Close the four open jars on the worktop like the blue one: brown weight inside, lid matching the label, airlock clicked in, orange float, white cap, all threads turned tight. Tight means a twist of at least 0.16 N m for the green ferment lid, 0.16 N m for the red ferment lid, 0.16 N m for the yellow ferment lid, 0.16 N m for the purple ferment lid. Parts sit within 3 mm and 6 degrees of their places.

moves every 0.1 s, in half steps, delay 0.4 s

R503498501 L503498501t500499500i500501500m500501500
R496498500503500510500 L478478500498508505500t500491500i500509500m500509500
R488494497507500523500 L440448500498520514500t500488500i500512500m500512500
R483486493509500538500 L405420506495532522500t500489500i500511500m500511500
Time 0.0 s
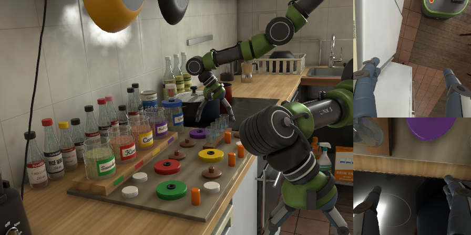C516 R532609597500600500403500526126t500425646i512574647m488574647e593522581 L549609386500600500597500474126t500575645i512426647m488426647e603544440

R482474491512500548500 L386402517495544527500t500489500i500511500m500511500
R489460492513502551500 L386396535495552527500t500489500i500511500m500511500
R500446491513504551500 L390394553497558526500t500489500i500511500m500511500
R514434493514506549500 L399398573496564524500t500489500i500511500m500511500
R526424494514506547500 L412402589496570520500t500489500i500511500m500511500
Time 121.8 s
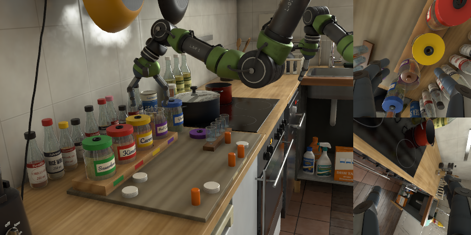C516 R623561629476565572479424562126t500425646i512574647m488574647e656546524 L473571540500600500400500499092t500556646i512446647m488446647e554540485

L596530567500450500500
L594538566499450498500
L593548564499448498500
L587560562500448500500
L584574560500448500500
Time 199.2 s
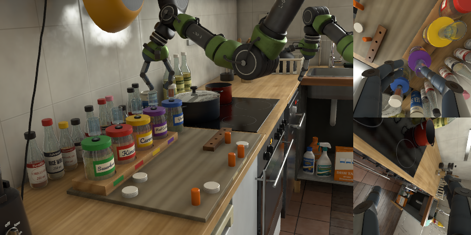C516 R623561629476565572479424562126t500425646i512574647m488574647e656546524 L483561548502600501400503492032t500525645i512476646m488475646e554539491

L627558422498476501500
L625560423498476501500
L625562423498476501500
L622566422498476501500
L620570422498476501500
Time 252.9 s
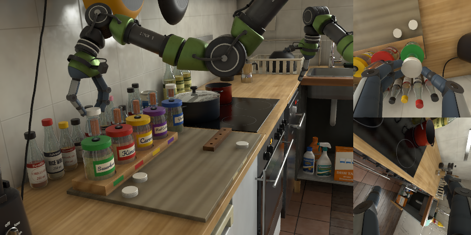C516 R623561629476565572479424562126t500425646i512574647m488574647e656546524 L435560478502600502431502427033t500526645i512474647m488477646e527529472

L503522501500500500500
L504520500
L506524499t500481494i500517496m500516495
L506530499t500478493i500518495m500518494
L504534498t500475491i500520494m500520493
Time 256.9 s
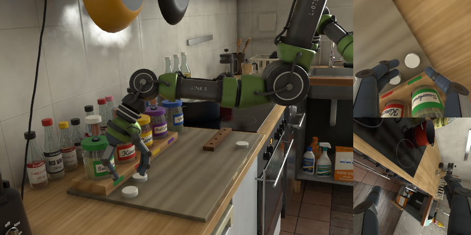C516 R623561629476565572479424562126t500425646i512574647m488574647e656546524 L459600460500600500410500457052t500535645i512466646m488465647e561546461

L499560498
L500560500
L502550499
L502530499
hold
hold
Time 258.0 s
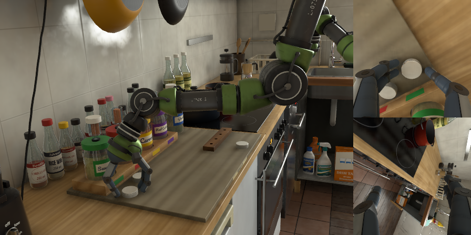C516 R623561629476565572479424562126t500425646i512574647m488574647e656546524 L458613460500600500409500458052t500535645i512466646m488465647e560546461

Lm500505500
Lt500495500i500505500m500505500
Lt500495500i500505500m500505500
Lt500494500i500505500m500505500
Lt500495500i500505500m500505500
Lt500499500i500505500m500502500
Lt500494498i500504499m500504499
Lt500484495i500511497m500512497
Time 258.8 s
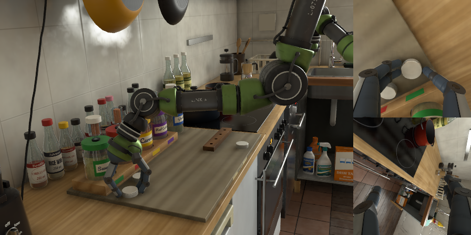C516 R623561629476565572479424562126t500425646i512574647m488574647e656546524 L458613460500600500409500458040t500529646i512471647m488471647e560546461

Lt500475490i500518494m500519494
Lt500474489i500520493m500522493
Li500521493
L503496501m500523492
L503484501t500476491
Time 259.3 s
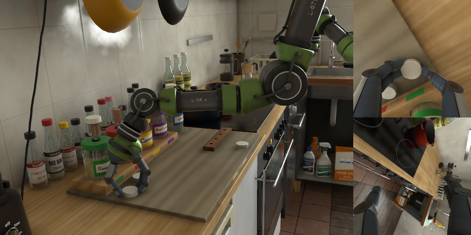C516 R623561629476565572479424562126t500425646i512574647m488574647e656546524 L458613460500600500409500458034t500525645i512474647m488473647e560546461

L503466501
L501434502
L501404506
L499380512
L498366519
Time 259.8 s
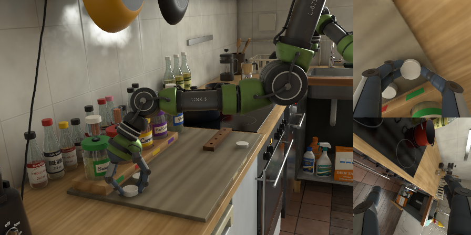C516 R623561629476565572479424562126t500425646i512574647m488574647e656546524 L458611460500600500409500458033t500524644i512474647m488473647e560546461

L494362529
L492362539
L488368554
L487376566499502498500
L482386582
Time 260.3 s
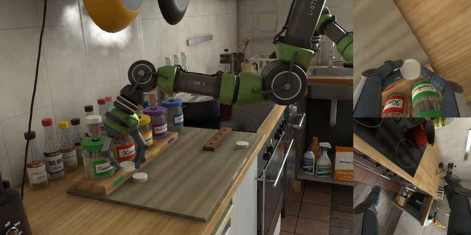C516 R623561629476565572479424562126t500425646i512574647m488574647e656546524 L457587463500600500409500458033t500524644i512474647m488473647e559546461

L480398596
L475418610502502499500
L473436619
L471460625502502499500
L473478624501502497500
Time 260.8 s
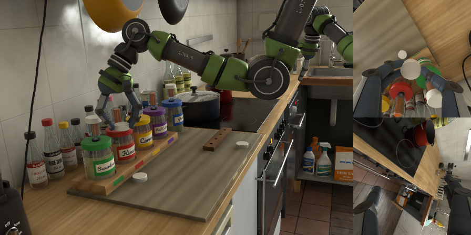C516 R623561629476565572479424562126t500425646i512574647m488574647e656546524 L454566475500600500409500458033t500524644i512475647m488473647e549542466

L479496601
L486506573
L493510541
hold
hold
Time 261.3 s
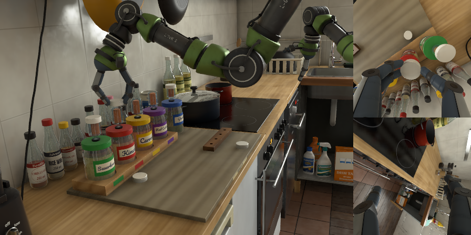C516 R623561629476565572479424562126t500425646i512574647m488574647e656546524 L448559500502600500409502459033t500524644i512475647m488473647e538535477

hold
hold
hold
hold
hold
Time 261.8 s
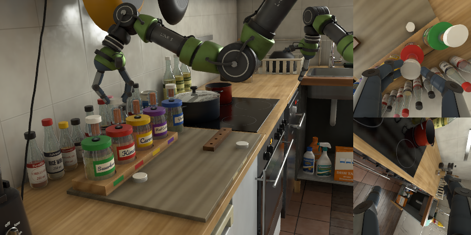C516 R623561629476565572479424562126t500425646i512574647m488574647e656546524 L447560504502600500409502459033t500524644i512475647m488473647e537534479

hold
L504506498502500499500
L503514496
L503520496
L501524497
L501524497
L504522498
L504520498t500477492i500521492m500524491
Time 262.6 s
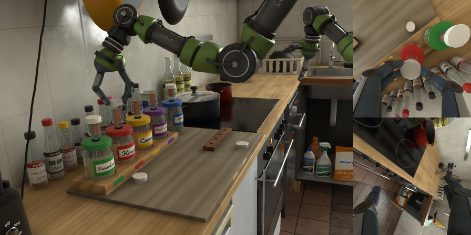C516 R623561629476565572479424562126t500425646i512574647m488574647e656546524 L447561503502600501409502460033t500524644i512475646m488473647e537534478

L504524498
L504528498
L504530498
L504526498
hold
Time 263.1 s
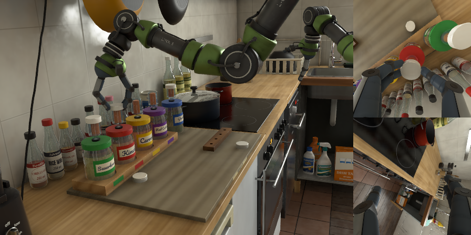C516 R624561629476565572479424562126t500425646i512574647m488574647e656546524 L447565503502600501409502460033t500525645i512476646m488474646e538535478

Lt500474489i500519494m500521494
hold
hold
hold
hold
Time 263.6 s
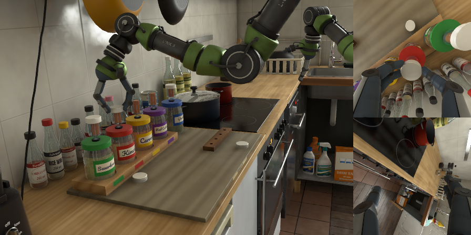C516 R624562629476565572479424562126t500425646i512574647m488574647e656546524 L447566503501600501409502459033t500525644i512476645m488474645e539535478

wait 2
L504506498t500487496i500510498m500511498
L504498498t500499500i500501500m500501500
L504496498t500501500i500499500m500499500
L504494498t500502500i500497500m500497500
L504482498t500503500i500497500m500497500
L506468495500498500500t500506500i500493500m500494500
L519458475501488502500t500507501i500493501
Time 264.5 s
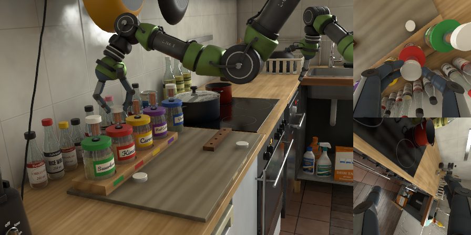C516 R623562629476565572479424562126t500425646i512574647m488574647e656546524 L447566503502600501409503459036t500527644i512474645m488472646e538535478

L537464451499476503500i500495501m500497500
L554496428499468503500
L562536413498464501500
L561574413498468501500i500499500
L554600423498470501500
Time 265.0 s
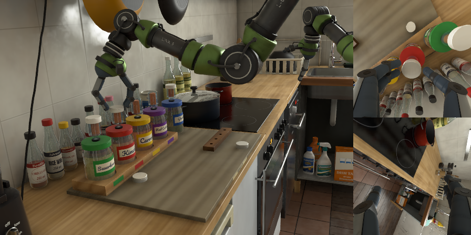C516 R623561629476565572479424562126t500425646i512574647m488574647e656546524 L449561501502600501411502455050t500534645i512467646m488466646e539536477

L544618439498476501500t500501500
L536628454498480501500
L527634467498484501500
L520630477498488501500
L513608485
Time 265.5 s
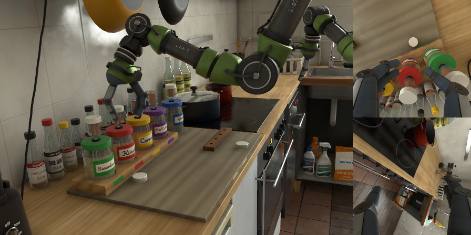C516 R623561629476565572479424562126t500425646i512574647m488574647e656546524 L460574485500600501422501437052t500535645i512466646m488466646e552543470

L507580492501496502500
L505548496
hold
hold
hold
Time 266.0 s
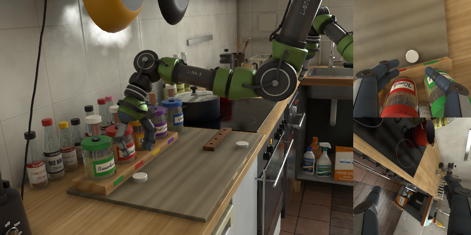C516 R623561629476565572479424562126t500425646i512574647m488574647e656546524 L463597481500600500427500431052t500536645i512466646m488466646e558545467

hold
L503508501
L501522502
L500544500499498498500
L500560500
L500560500
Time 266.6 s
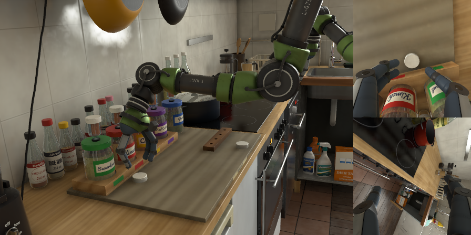C516 R623561629476565572479424562126t500425646i512574647m488574647e656546524 L463601481500600500427500431052t500536645i512466646m488466646e559546467

L500550500
L500530500
hold
L502504499
hold
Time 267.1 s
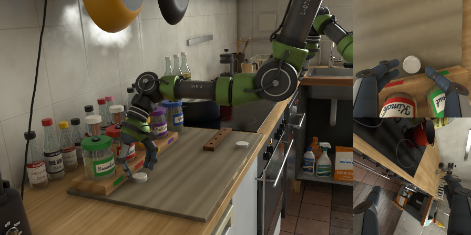C516 R623561629476565572479424562126t500425646i512574647m488574647e656546524 L463611481501600500428500431052t500536645i512466646m488466646e557545467

hold
Lt500495500i500505500m500504500
hold
Lm500504500
Lt500495500i500505500m500504500
Li500505500m500504500
